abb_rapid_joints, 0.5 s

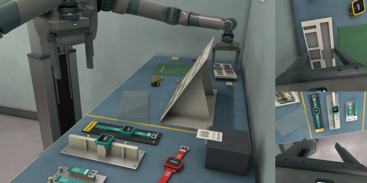R joints 68 58 -51 135 -84 112 -106, 428 -298 221, 0 0 -100, 0 -100 0, 128. L joints 62 58 -62 60 76 -86 -66, 636 630 28, 0 -1 -100, -90 -43 0, 116. Torso joints 690. Base. Camera 1087 -827 472, -55 74 -38, 80 60 -1
T_ROB_R: MoveAbsJ [68.0,58.0,-51.2,135.0,-84.2,112.0,-105.7], vmax, fine, tool0;
T_ROB_R: g_MoveTo 128.0;
T_ROB_L: MoveAbsJ [61.7,58.3,-61.5,59.6,75.9,-85.6,-66.4], vmax, fine, tool0;
T_ROB_L: g_MoveTo 116.3;
Set_torso [690.2];
Set_base [0.0,0.0,0.0];

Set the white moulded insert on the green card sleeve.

T_ROB_L: MoveAbsJ [62.6,58.7,-61.2,60.4,75.9,-87.0,-66.1], vmax, fine, tool0;
T_ROB_L: g_MoveTo 110.7;
